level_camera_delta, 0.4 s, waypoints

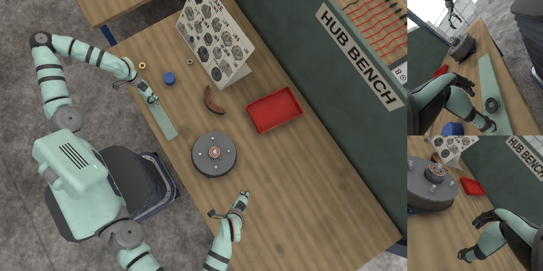R 133 1083 -58, 0 100 0, 63 0 78, 57, tips 13 4 104, 20 73 105, 6 74 106. L -259 1174 410, 0 100 0, -83 0 55, 69, tips 13 6 104, 16 -88 105, 4 -64 103. Base. Camera 1235, 0 98 19, 100 0 0

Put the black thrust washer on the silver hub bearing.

R500500500t500499500i500500500m500501500 L500500500500500500512t499504499i504499499m501475502 B500500500
